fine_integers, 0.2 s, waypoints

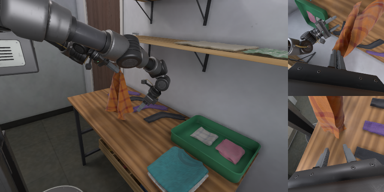R 581 -92 153, -35 44 -83, 78 62 0, 44. L 481 12 360, 73 -23 -64, -3 93 -37, 2. Base. Camera 138 -744 585, 53 74 -41, 83 -56 5
58085,-9198,15250,-11277,-23260,-3446,4437,48119,1192,36041,-2275,22944,-4258,180,0,0,0

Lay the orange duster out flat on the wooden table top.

58214,-7785,15260,-10991,-23518,-3236,4437,47925,832,36028,-2334,22941,-4324,12,-3,0,-10
